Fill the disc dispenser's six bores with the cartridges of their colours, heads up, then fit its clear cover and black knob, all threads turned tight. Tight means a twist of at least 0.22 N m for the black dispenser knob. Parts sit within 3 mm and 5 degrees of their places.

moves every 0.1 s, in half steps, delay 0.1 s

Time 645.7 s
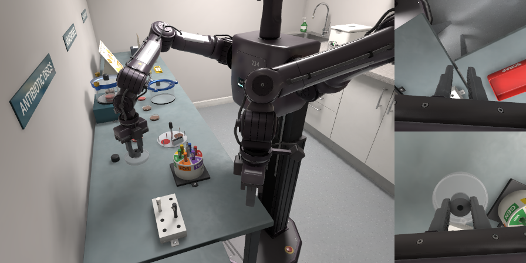C532 R439637439500600500567501574030e463546508 L529621361500600500474500403021e600527374

R602466530501466498500
R605478529501466498500
R602486530501466498500e507478517
R597492527501464498500
R589494525501464498500
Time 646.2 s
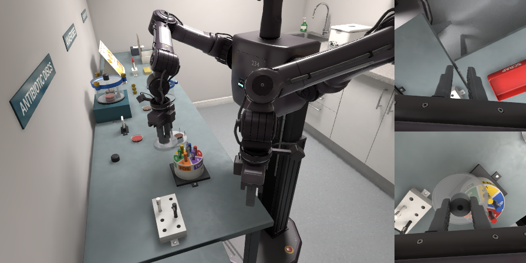C532 R467629446500600500539500592030e464538518 L529621361500600500474500403021e600527374

R573498521501466498500
R554500518500468500500
R530502512500480500500
R511500506
hold
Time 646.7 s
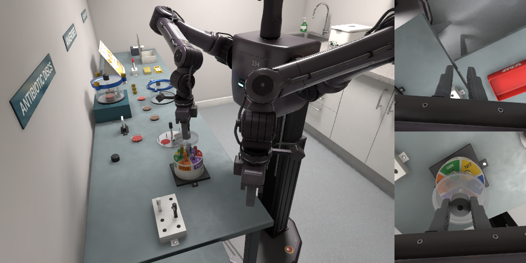C532 R484628450499600500510500599030e465536518 L529621361500600500474500403021e600527374

hold
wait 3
R500498500
hold
hold
hold
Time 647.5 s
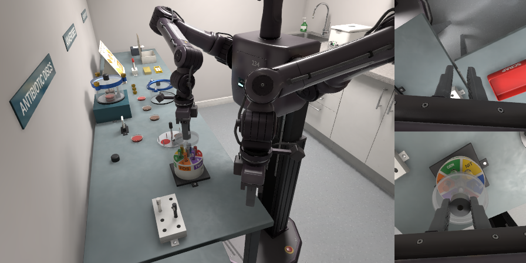C532 R484628450500600501510499599030e465536518 L529621361500600500474500403021e600527374

R502512505
R501524507498500499500
R499526506
R500526504
R501530503
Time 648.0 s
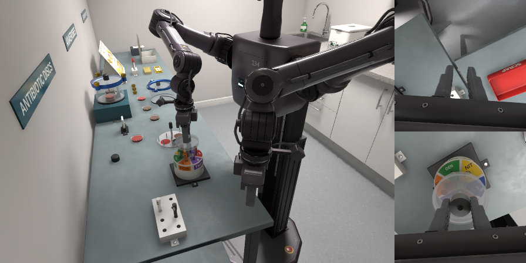C532 R484633450500600500510500599030e464538518 L529621361500600500474500403021e600527374

R501532503
R501528503e499508488
R501522503499500502500e499508488
R501512503e499506493
hold
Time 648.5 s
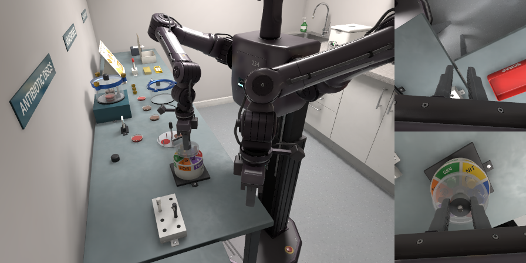C532 R484641450500600500511500599030e463542516 L529621361500600500474500403021e600527374

hold
hold
R501502503500500500531
hold
hold
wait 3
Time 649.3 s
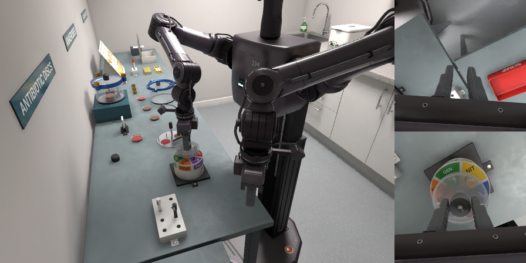C532 R484641450500600500510500599042e463542515 L529621361500600500474500403021e600527374

hold
hold
R502484505
R500460504
R493444505500494500500
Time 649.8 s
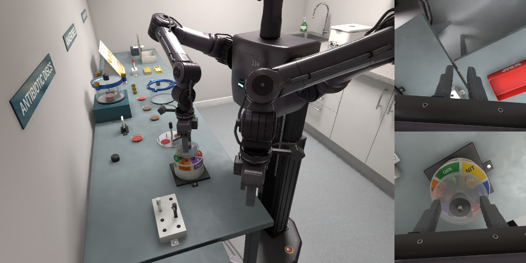C532 R484640450500600500511500599061e463541516 L529621361500600500474500403021e600527374

R482440508500482500500
R467448512500474500500
R452460517500468500500
R437472521501464498500
R426484524500462500500
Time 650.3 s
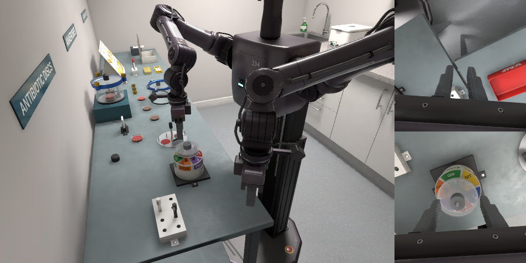C532 R477626453500600500492500600061e465534523 L529621361500600500474500403021e600527374

R419496525500462500500e503492520
R412504528500464500500e502496517
R407512530500464500500e498504512
R403522532499462502500e493510505
R402530531499462502500e490516497
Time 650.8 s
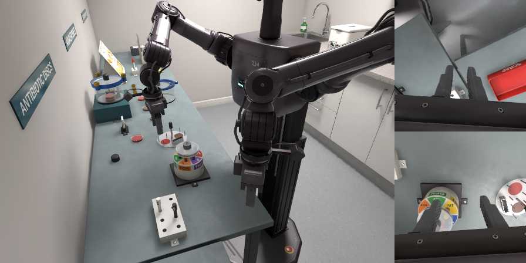C532 R453626459501600500458500591061e466533530 L529621361500600500474500403021e600527374

R402536531500462500500e483532493
R404540530499462502500e478546490
R408544528499462502500e477550488
R412548528499462502500e479552480
R421552526499462502500e481554476
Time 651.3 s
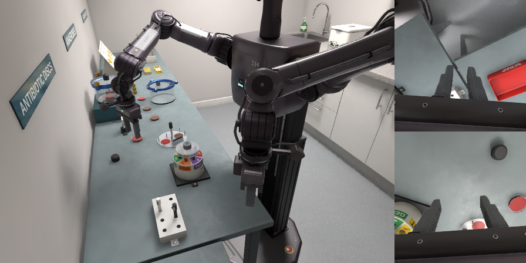C532 R426636467501600500428500569061e461542530 L529621361500600500474500403021e600527374

R430554524500462500500e484556471
R440554520500462500500e488552467
R450554517499462502500e490556468
R458552514501464503500e493556471
R469550511499464502500e496550469
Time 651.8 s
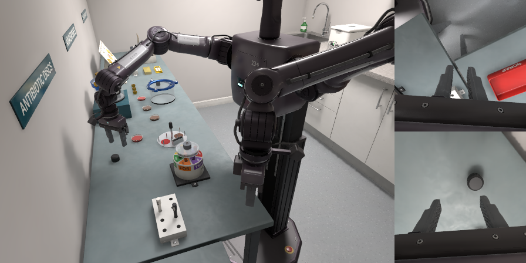C532 R406651473501600500408501539061e457556523 L529621361500600500474500403021e600527374

R477544508499462502500e499544472
R485536508499462502500e502538476
R493528505500464500500e502532476
R498518504500472500500
R501508503499486502500
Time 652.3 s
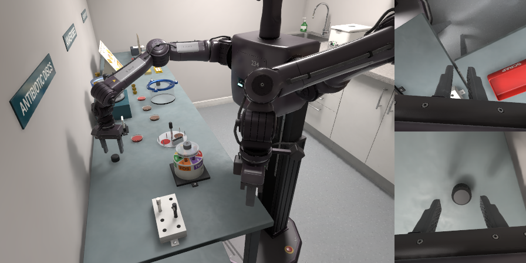C532 R400663475500600500400500505061e456567518 L529621361500600500474500403021e600527374

hold
hold
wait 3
R504498502
hold
hold
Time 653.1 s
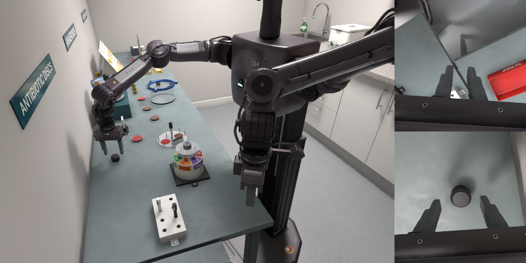C532 R400664475500600500400500499061e456567518 L529621361500600500474500403021e600527374

hold
R504518502
R503536504
R503536504e502540479
R503524504e504536480 Le490498502
R504514505
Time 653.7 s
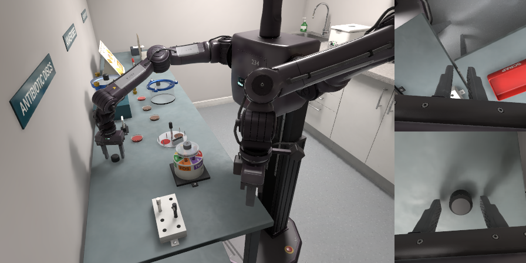C532 R400671475500600500400500499061e457572516 L529620361500600500474500403021e600526374

R504504502500500500500
hold
hold
R503498504500500500460
R503498504500500500460
R503498504500500500460
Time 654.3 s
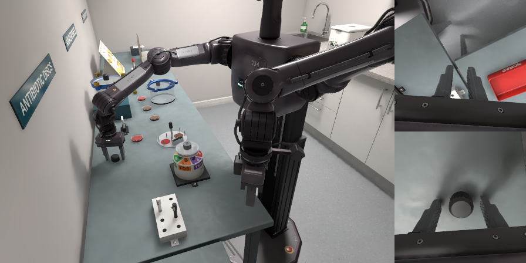C532 R400672475500600500400500499061e457574516 L529621361500600500474500403021e600527374

hold
R504498505500500500460
R505498503500500500463
R504492502500498500500
R503468504500484500500
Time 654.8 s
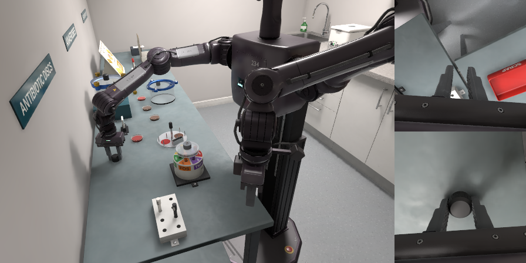C532 R400672475500600501400500499034e457574516 L529621361500600500474500403021e600526374

R505440503500470500500
R522418498500466500500
R543410491500466500500
R564412487500464500500
R577422482499464497500
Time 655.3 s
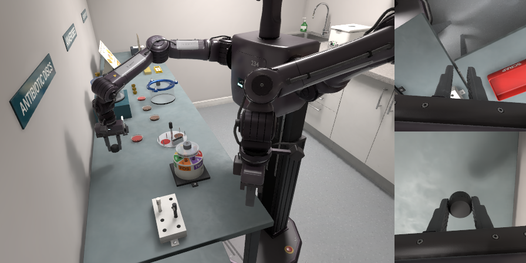C532 R404655473500600500404500474034e456561522 L529621361500600500474500403021e600527374

R586436478499466497500
R595448476501466498500
R599458476500464500500
R600466474500464500500e510468503
R604472472501466498500e514460491
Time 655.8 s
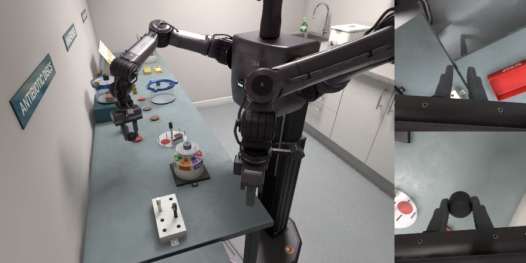C532 R428639467499600500418500442034e458549532 L529621361500600500474500403021e600526374

R605478472501466498500e513464484
R607482473500464500500e509476482
R605486472498464499500e509482480
R603488473499466497500e507488470
R600492474501466498500e506490463
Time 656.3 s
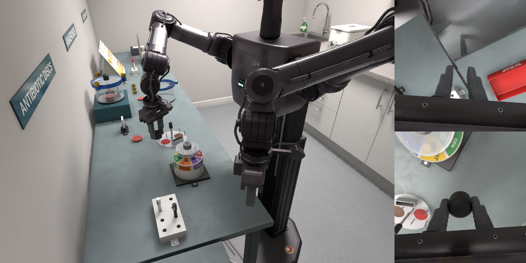C532 R457633458499600500443500418034e462540529 L529621361500600500474500403021e600526374

R594496478500464500500
R584496479498464499500
R568496482499464497500
R551498489501462498500
R527500496500450500500
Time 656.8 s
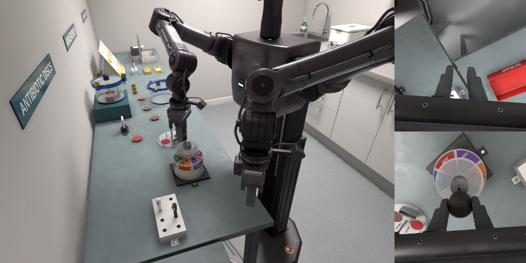C532 R480632452500600500471500404034e464537520 L529621361500600500474500403021e600526374

R509498500498438499500
R501498503498432499500
R500500504500436500500
R500500504500462500500
R502498501500488500500
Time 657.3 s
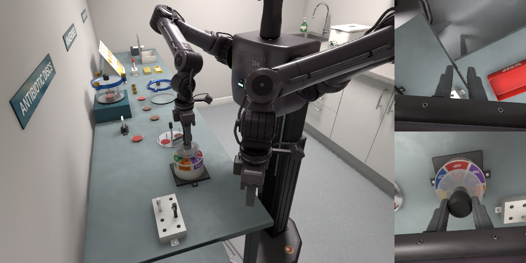C532 R485632451500600500530500405034e466534518 L529621361500600500474500403021e600526374

hold
hold
hold
R500498504
R499498506
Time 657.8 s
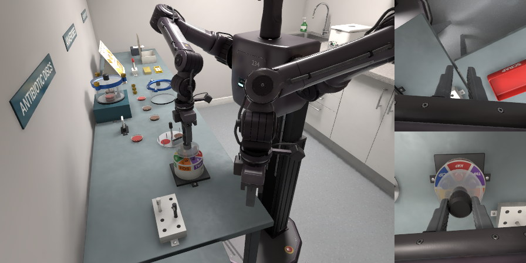C532 R485632450500600500535500406034e466534517 L529621361500600500474500403021e600526374

R497498505
hold
hold
hold
R501504503
R501510503
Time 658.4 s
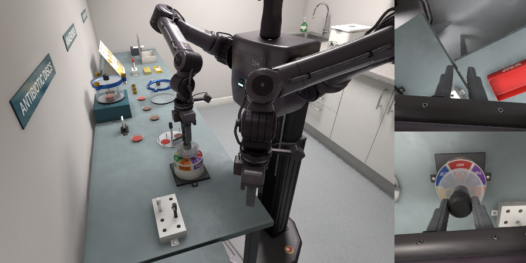C532 R484632451500600500535500406034e466534518 L529621361500600500474500403021e600526374

R501512503
R501510503
R501510503
R501510503499506502500
R503506504499546502500e497508496
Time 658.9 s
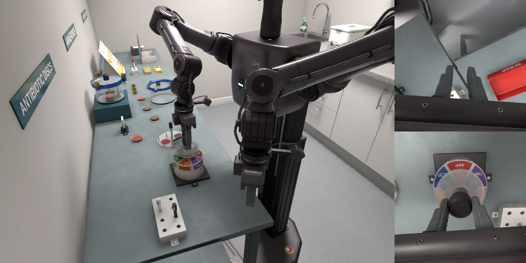C532 R484635450500600500535500406034e465536517 L529621361500600500474500403021e600526374

R503506504500588500500
R503506504500604500500
R503506504500608500500
R503506504500610500500
R503504504500610500500e499502497
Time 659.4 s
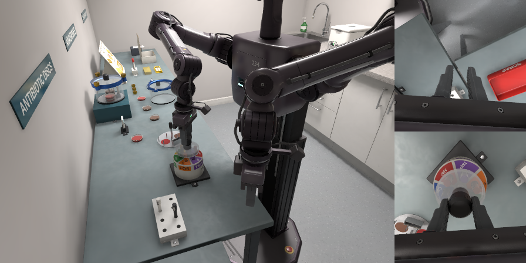C532 R484635450500600501452500412034e463540517 L529621361500600500474500403021e600526374

R503504504500610500500
R503504504499610502500e496508498
R503504504499610502500e502496496
R503504504500608500500
R503504504499608502500e499504497
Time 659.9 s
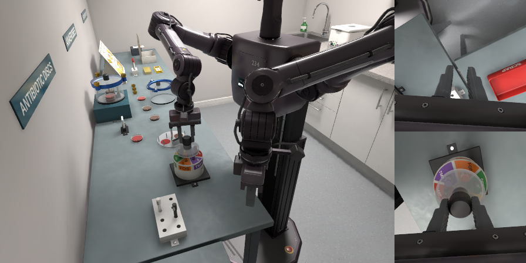C532 R484635450500600501401500487034e463540517 L529621361500600500474500403021e600526374

R503504504499610502500e504494497
R503504504500610500500
R503504504500610500500e500502496
R503504504500610500500e502498496
R503504504500608500500
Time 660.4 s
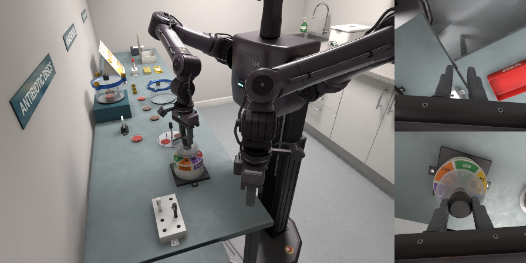C532 R484635450500600500447500585034e463540517 L529621361500600500474500403021e600526374

R503504504500610500500e500502496
R503504504500610500500
R503504504500608500500e497506496
R503504504500610500500e503496495
R503504504500610500500
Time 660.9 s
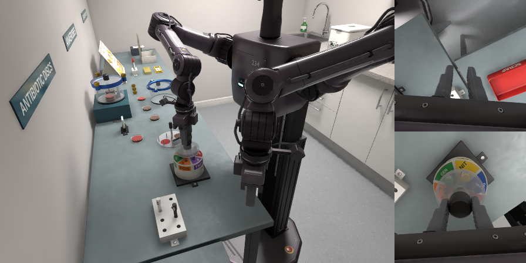C532 R484635450500600500546500589034e463541517 L529621361500600500474500403021e600526374

R503504504500610500500e500502496
R503504504500610500500e503498495
R503504504500608500500
R503504504500610500500e499504497
R503504504500602500500e505492496
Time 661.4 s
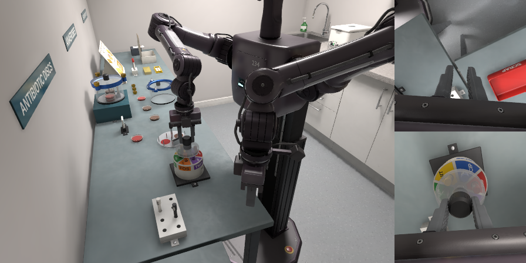C532 R484635450500600500600500504034e463541517 L529621361500600500474500403021e600526374

R503504504500562500500
R503504504500522500500
hold
hold
R503504504500500500512
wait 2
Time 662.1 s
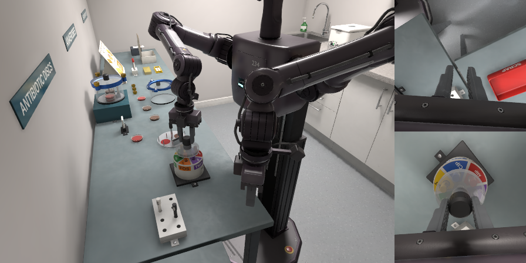C532 R484635450500600500594500467034e463540517 L529621361500600500474500403021e600527374

hold
hold
hold
R500498504500494500500
R500498504500454500500
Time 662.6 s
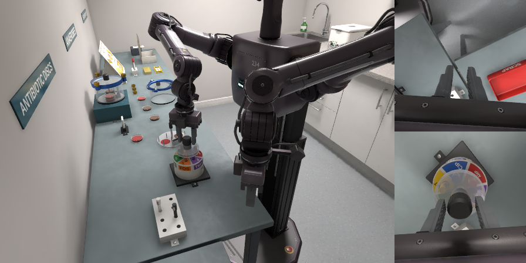C532 R484636450500600500594500467046e463541517 L529621361500600500474500403021e600527374

R501498503500414500500e509482496
R501498503500396500500
R501498503500392500500e512478495
R503500504500392500500
R501500503500394500500e514476494
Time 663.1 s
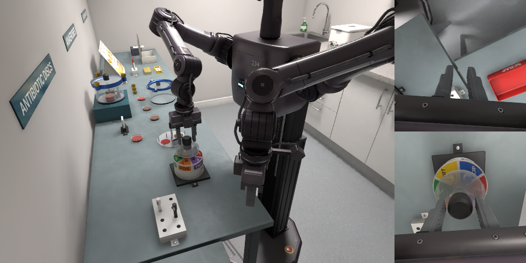C532 R484635450500600500591500540046e465536517 L529621361500600500474500403021e600526374

R501498503500394500500
R501498503500392500500
R501498503500392500500e515478492
R501498503500394500500
R501500503500394500500e518478492
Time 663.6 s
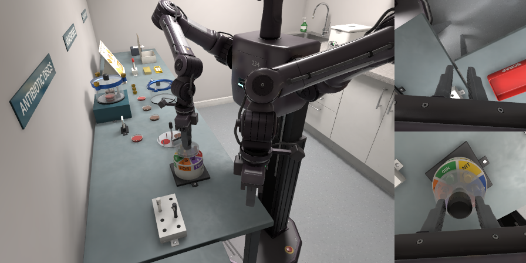C532 R484635450500600500512500599046e469530515 L529621361500600500474500403021e600526374

R501500503500394500500
R501498503500394500500e520478492
R501498503500392500500
R500498504501392498500e522476489
R502500505501392498500
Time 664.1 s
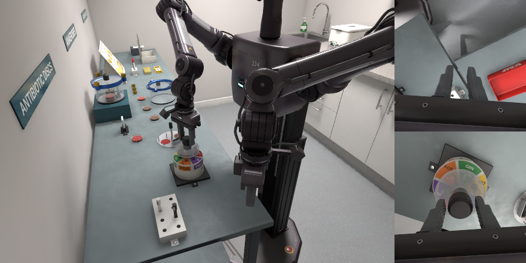C532 R484635450499600501421499561046e475524513 L529621361500600500474500403021e600527374

R501500503498394499500
R501498503498394499500
R501498503500392500500e513492493
R501498503500392500500e500502496
R501500503500394500500e499502497
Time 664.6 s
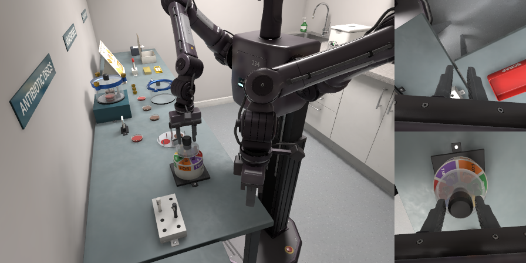C532 R484635451500600501407500464046e480518511 L529621361500600500474500403021e600526374

R499500502500394500500e499502497
R501500503500392500500e502500496
R501498503500400500500e502498496
R501498503500440500500
R501498503500480500500
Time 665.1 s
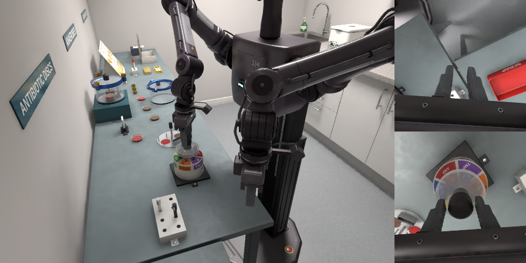C532 R484635450499600500481500402046e481518511 L529621361500600500474500403021e600526374

hold
R501500503500500500500
hold
R501500503500500500460
R501498503500500500460
R503498504500500500460
hold
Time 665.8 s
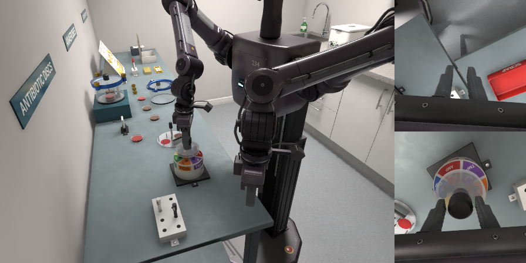C532 R484636450500600501490501400046e481518511 L529621361500600500474500403021e600526374

hold
R500498504500500500464
R500498504498508499500
R500498504500546500500
R500498504500586500500
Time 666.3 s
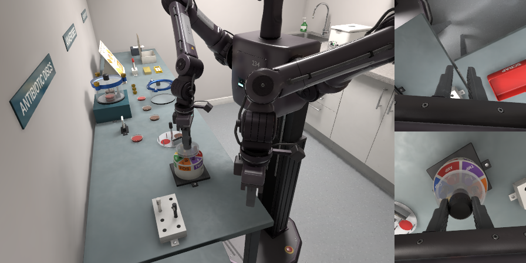C532 R484635450500600500483500401035e481518511 L529621361500600500474500403021e600526374

R500498504500604500500
R500498504500608500500
R500498504499608502500
R500498504499608502500e480522503
R502498505500608500500
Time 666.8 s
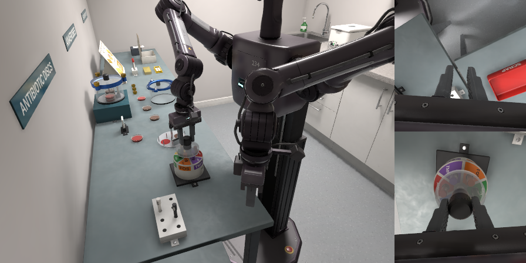C532 R484636450500600500413500451035e474525514 L529621361500600500474500403021e600526374

R502498505500608500500
R502498505499608502500e486522501
R502498505502606501500
R502498505502606501500
R503498506502608501500
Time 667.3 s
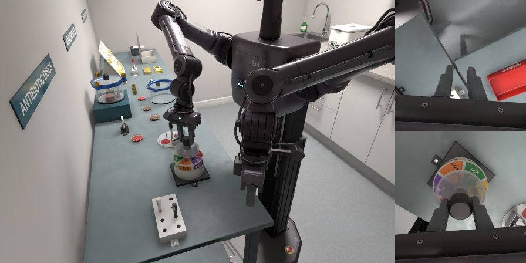C532 R484636450500600500419500558035e469531516 L529621361500600500474500403021e600526374

R503498506502608501500e488520498
R503498506502608501500
R504498505502608501500
R504498505502606501500e490520497
R504498505500606500500
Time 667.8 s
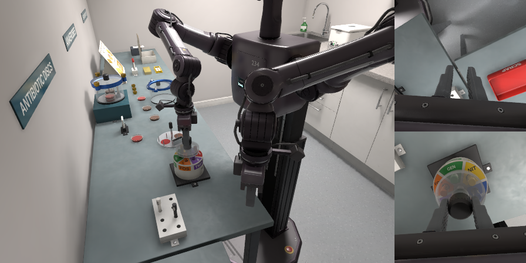C532 R484636450500600500509500600035e464538517 L529621361500600500474500403021e600526374

R503498504500608500500
R503498504500606500500e498506495
R503498504500606500500e506492494
R504498502501608498500
R504498502500608500500e503498495
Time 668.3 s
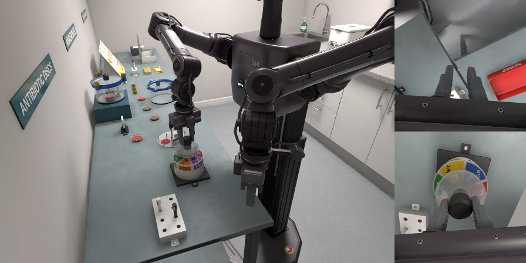C532 R484636451500600500585501553035e463540517 L529621361500600500474500403021e600526374

R504498502500606500500e503494495
R501498503500600500500
R501498503500562500500
hold
R501496503500504500500
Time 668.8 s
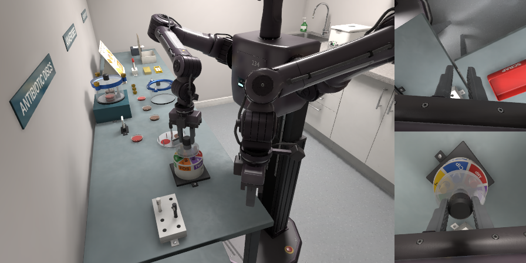C532 R484636451499600500594500467035e462542517 L529621361500600500474500403021e600526374

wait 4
R502496501
hold
hold
R502494501498500499511
hold
hold
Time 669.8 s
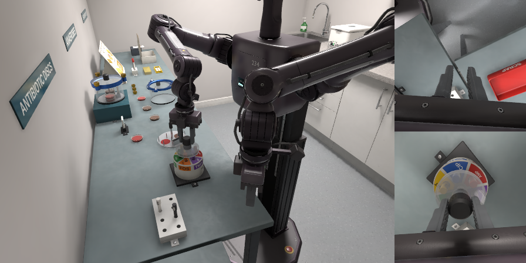C532 R484636451499600500594501466035e462542517 L529621361500600500474500403021e600526374

hold
R501498503501500498500
hold
R500502504500474500500e504492497
R502500505500430500500
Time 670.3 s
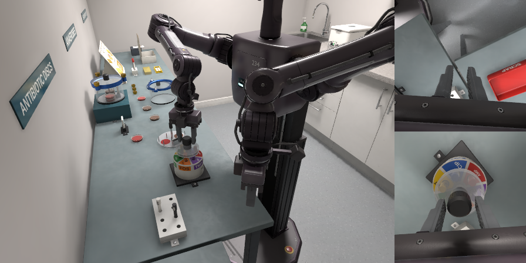C532 R484635450500600500594500466046e462542517 L529621361500600500474500403021e600526374

R503498504500402500500
R503498504500394500500e512478495
R501500503500394500500
R501500503500394500500e514478494
R501498503500392500500
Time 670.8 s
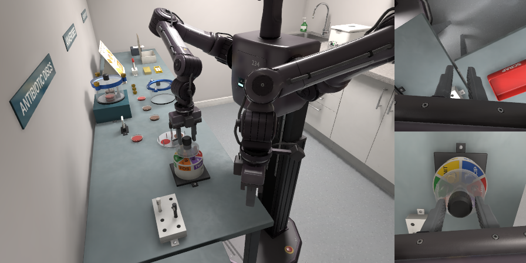C532 R484635450500600500592500540046e465537516 L529621361500600500474500403021e600526374

R501498503500392500500
R500498504500392500500e514476494
R503498504498394499500
R501498503498394499500
R501500503500392500500e519476490
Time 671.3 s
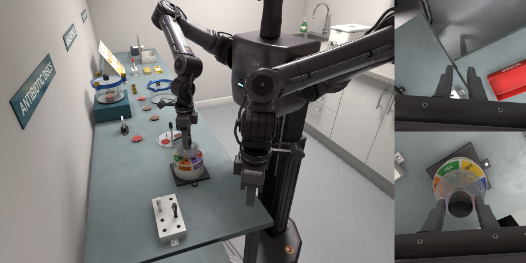C532 R484635450500600500502500600046e469531516 L529621361500600500474500403021e600526374

R501500503500392500500
R501498503500394500500
R501498503500394500500e524476490
R501498503500392500500
R501498503500392500500
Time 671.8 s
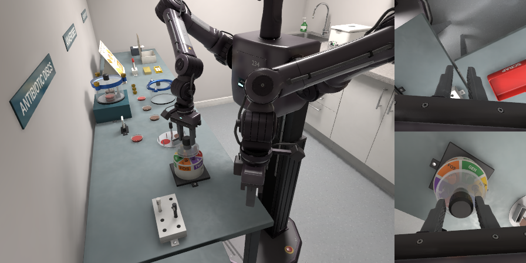C532 R484635450500600501415500553046e475524513 L529621361500600500474500403021e600526374

R501500503498394499500
R500500504498394499500e526478489
R500498504500392500500e516486491
R501498503500392500500
R502500501500394500500e497504496
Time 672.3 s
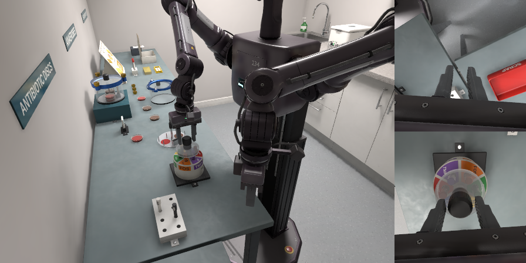C532 R484635450500600500411500454046e480518511 L529621361500600500474500403021e600526374

R501498503500394500500
R501498503500394500500e498502499
R501498503500418500500
R501500503500462500500
R501500503500490500500
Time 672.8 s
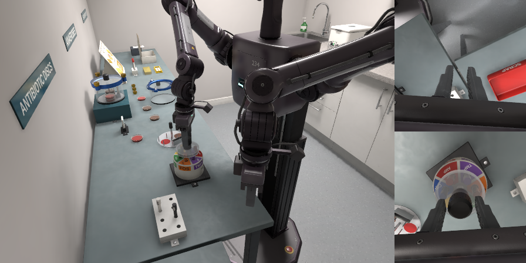C532 R484635450500600500486500401046e481518511 L529621361500600500474500403021e600526374

R501498503
hold
R500498504500502500460
R500498504500500500460
R501500503500500500460
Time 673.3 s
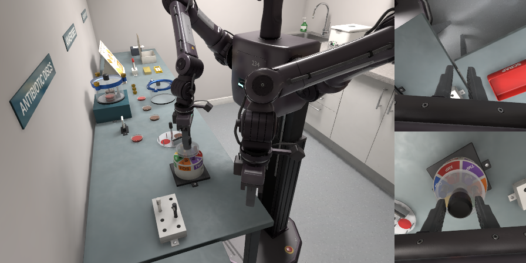C532 R484635450500600500490500400046e481518511 L529621361500600500474500403021e600526374

hold
R501498503500500500460
R501498503498500499490
R501498503500524500490
R501498503500568500490
